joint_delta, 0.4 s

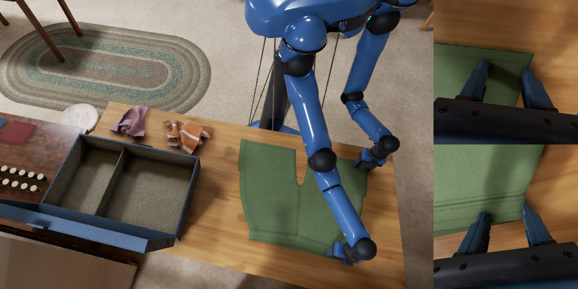R joints 12 51 34 0 -84 36, 683 -339 18, 0 0 -100, 73 68 0, 51. L joints -24 10 101 0 -110 -24, 453 46 16, 0 0 -100, 75 66 0, 51. Torso joints 630. Base. Camera 529 -804 1170, -42 24 -88, 52 85 -1

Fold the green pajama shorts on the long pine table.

R499490509500500501500 L500498493500508500500 B500500500
